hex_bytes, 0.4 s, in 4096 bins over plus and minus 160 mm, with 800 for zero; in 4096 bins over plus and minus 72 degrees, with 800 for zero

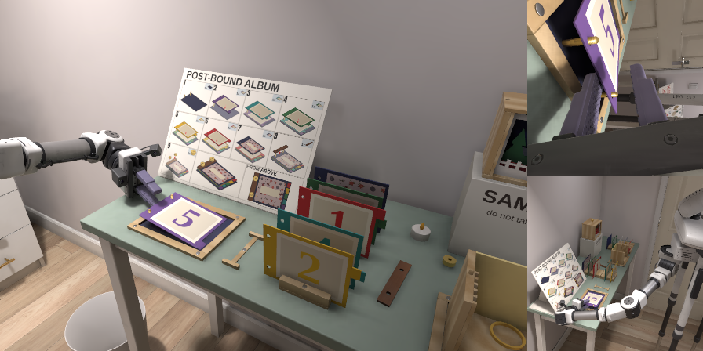R -243 424 673, 69 25 -68, 21 -97 -14, 29. Base. Camera 468, 0 48 88, 100 -1 0

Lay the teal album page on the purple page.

8007FD812800800800BBA800800800
